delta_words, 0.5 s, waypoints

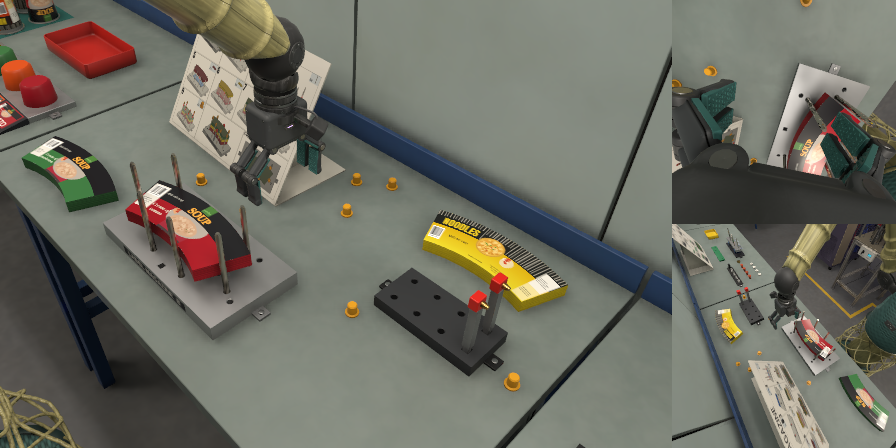R -87 601 798, -1 100 0, -73 -1 -69, 112. Base. Camera 784, 0 65 76, 100 -1 0

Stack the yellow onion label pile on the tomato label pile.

R right 188 down 34 near 6 tipaway 0 B500500500
